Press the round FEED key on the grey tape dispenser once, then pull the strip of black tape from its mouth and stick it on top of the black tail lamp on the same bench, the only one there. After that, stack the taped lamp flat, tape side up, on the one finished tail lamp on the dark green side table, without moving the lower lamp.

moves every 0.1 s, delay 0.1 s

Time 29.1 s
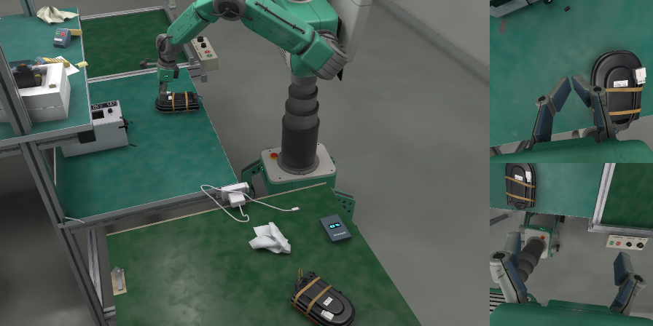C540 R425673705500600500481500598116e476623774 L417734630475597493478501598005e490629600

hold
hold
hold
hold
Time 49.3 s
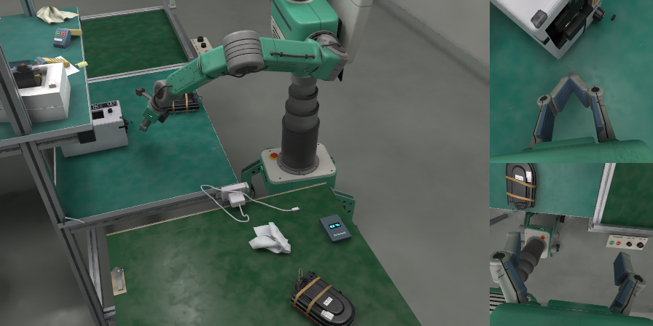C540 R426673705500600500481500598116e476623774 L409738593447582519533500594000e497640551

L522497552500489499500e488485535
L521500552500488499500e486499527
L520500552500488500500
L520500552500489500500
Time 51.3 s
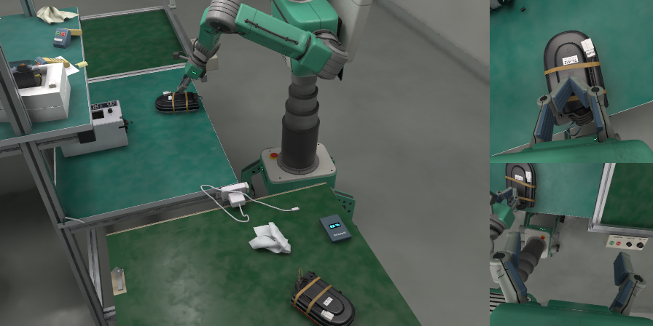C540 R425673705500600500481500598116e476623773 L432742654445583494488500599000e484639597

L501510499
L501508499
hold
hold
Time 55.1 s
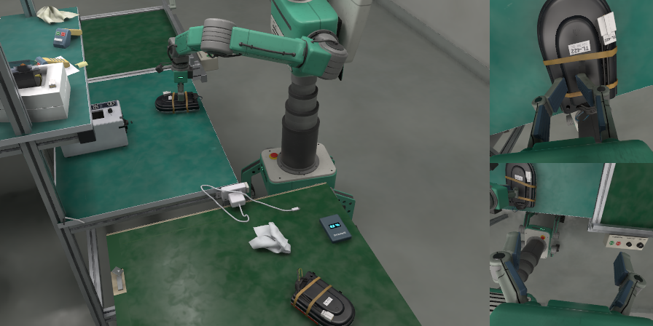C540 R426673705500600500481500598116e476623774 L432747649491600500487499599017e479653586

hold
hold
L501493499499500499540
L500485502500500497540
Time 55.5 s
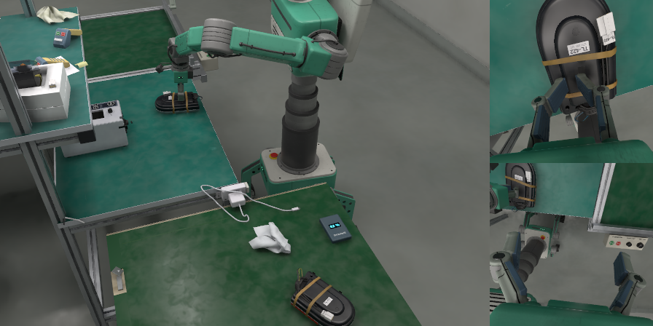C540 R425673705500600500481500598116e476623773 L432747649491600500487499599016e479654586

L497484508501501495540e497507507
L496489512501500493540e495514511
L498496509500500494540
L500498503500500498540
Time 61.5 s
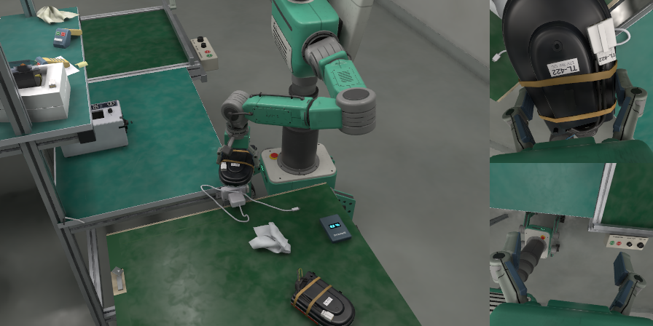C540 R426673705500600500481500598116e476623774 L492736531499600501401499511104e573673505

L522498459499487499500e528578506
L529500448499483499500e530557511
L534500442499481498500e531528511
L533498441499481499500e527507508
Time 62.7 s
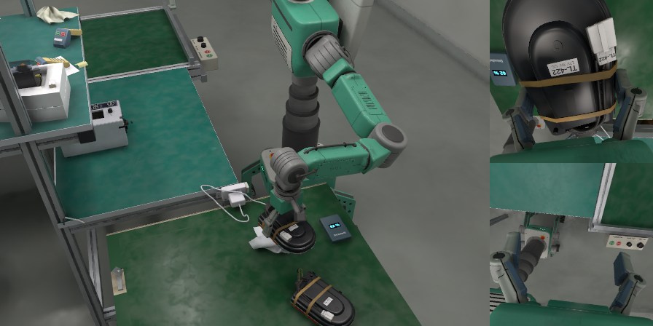C540 R426673705500600500481500598116e476623774 L526737464499600502419500441104e594699511

L529503446498486499500
L527505451498489499500
L524510456498492499500e483487493
L522514459
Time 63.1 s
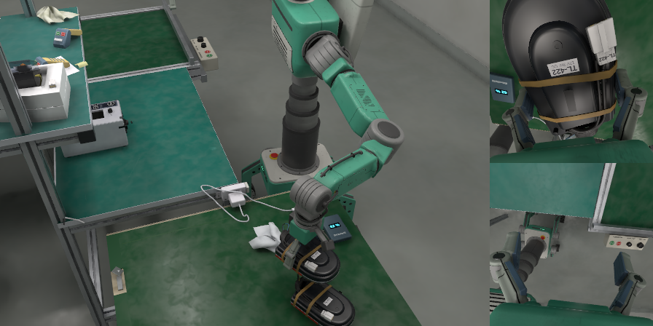C540 R426673705500600500481500598116e476623774 L537740443500600502430501429104e589694509

L518514467
L515510475
L509503487
L505498495
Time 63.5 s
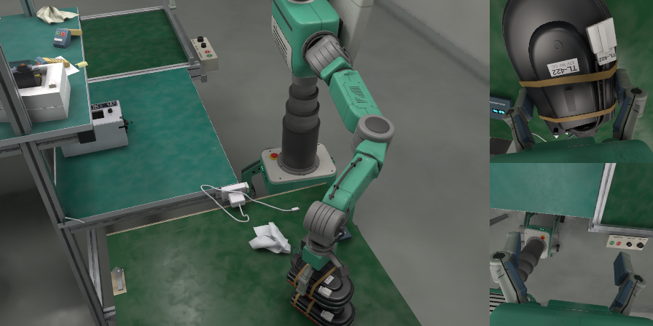C540 R425673705500600500481500598116e476624774 L542746432500600501431501428104e583688507

L502496501499499500500
hold
hold
hold
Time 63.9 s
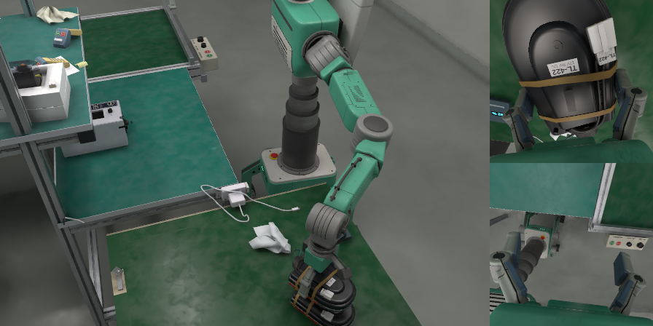C540 R425673705500600500481500598116e476624774 L542746432500600500431500427104e583688507

hold
hold
L501496505
L501495506
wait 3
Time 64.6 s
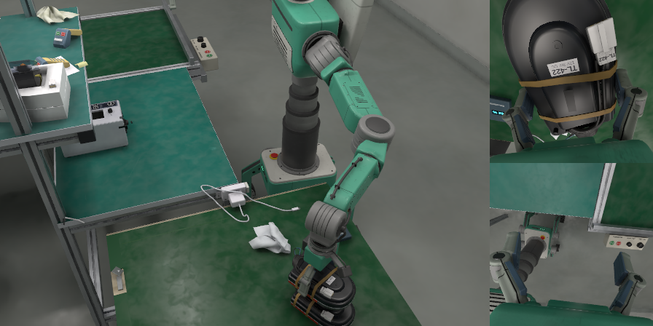C540 R426673705500600500481500598116e476624774 L542745433500600500431500427104e584689507

L506506500
L510514498
L509520499
L505518500
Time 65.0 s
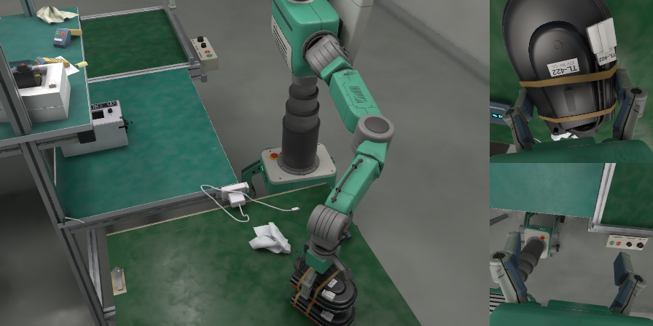C540 R425673705500600500481500598116e476624774 L544749432500600501431500427104e584689507

L502514502
L501508502
L500506503
L501504503
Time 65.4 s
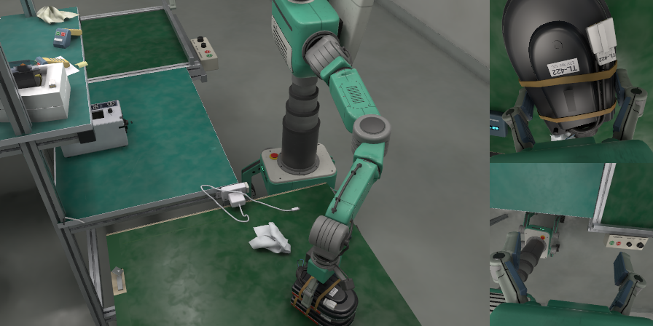C540 R426673705500600500481500598116e476624774 L545757431500600500431500427104e582688507

L502502503
L502501503
hold
hold
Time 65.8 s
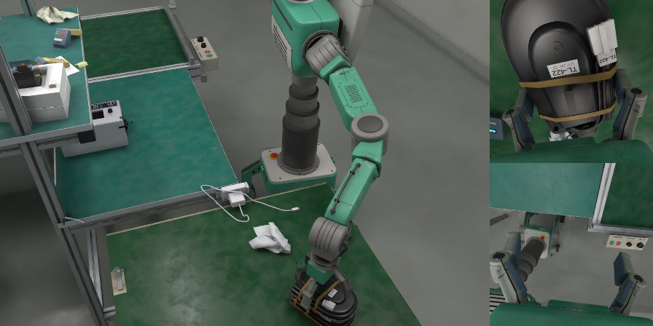C540 R426673705500600500481500598116e476623774 L544758431500600500432500427104e581688506

L502502503501500500512
hold
hold
hold
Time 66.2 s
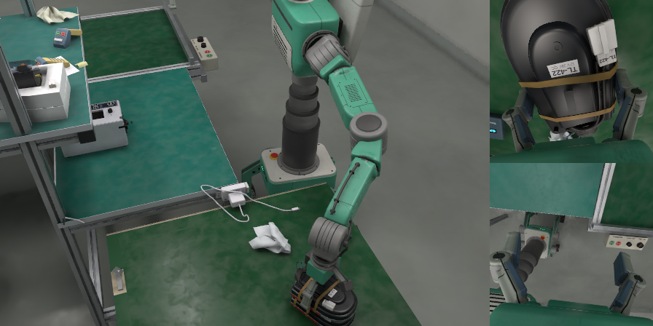C540 R426673705500600500481500598116e476623774 L545758431500600500432500427109e581688506

hold
hold
L501494504
L501488504
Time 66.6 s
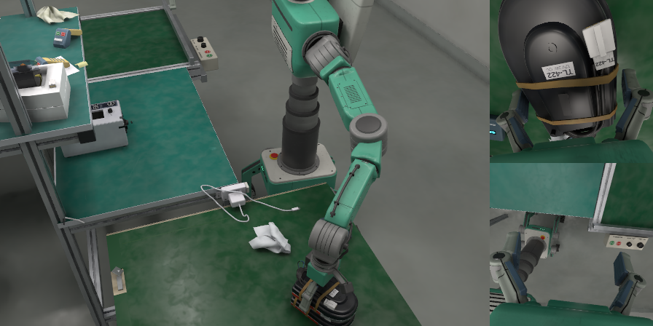C540 R426673705500600500481500598116e476623774 L545759431500600501432500427116e581688506

L502479503
L502468503
L501461504
L501457507
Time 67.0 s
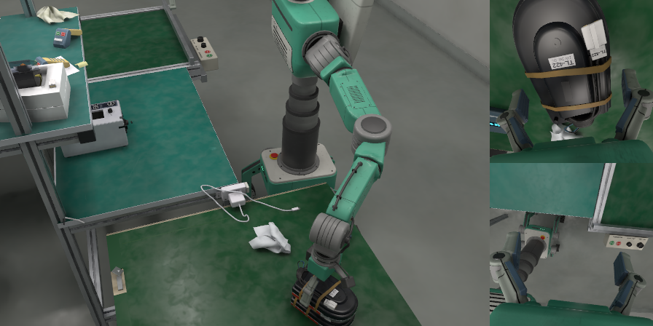C540 R426673705500600500481500598116e476624774 L545750431500600500431500427116e584689507

L502458511
L504459519
L505461524
L505469522
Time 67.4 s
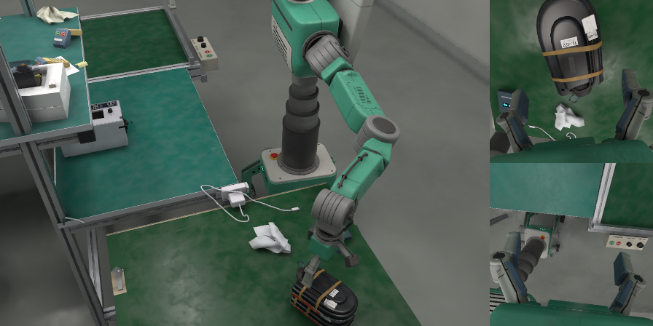C540 R425673705500600500481500598116e476624774 L546733436499600500432500427116e590692509

L503478516e503507502
L501489509e500503501
Le499499500
hold
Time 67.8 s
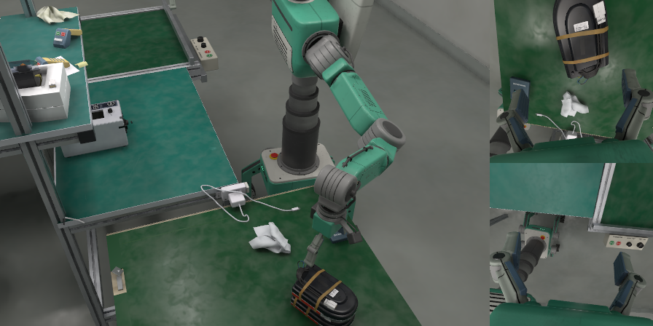C540 R425673705500600500481500598116e476624774 L546726441499600500432500427116e592695510

L501498502
hold
hold
hold
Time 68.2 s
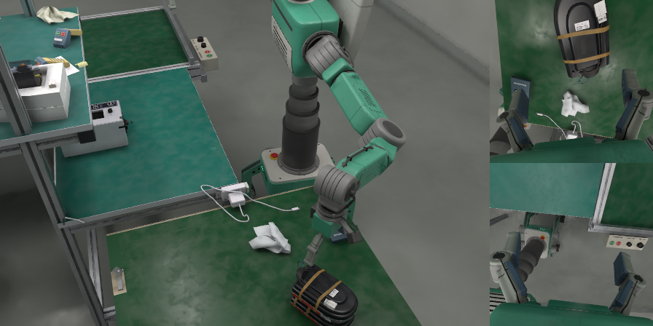C540 R425673705500600500481500598116e476624774 L547726441500600500432500427116e592694510

hold
hold
hold
hold
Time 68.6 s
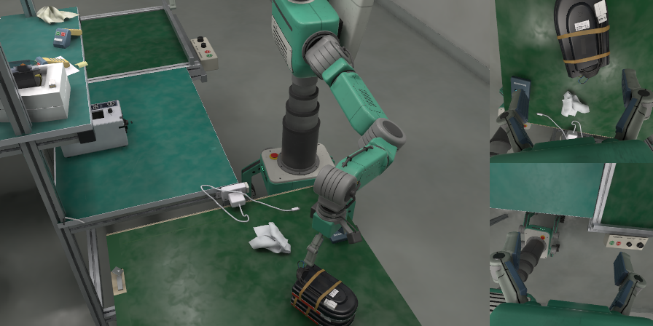C540 R426673705500600500481500598116e476624774 L547726441500600501432500427116e592694510

hold
hold
hold
hold
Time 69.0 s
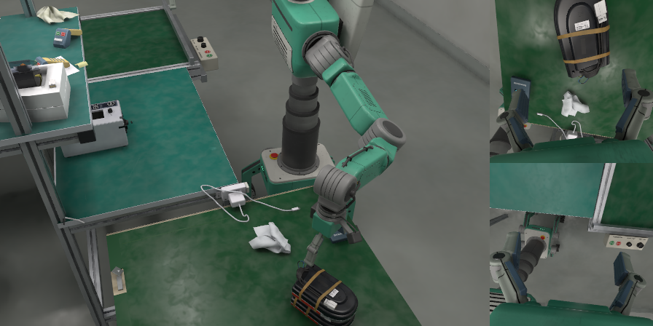C540 R426673705500600500481500598116e476624774 L547726441500600501432500427116e592694510

done
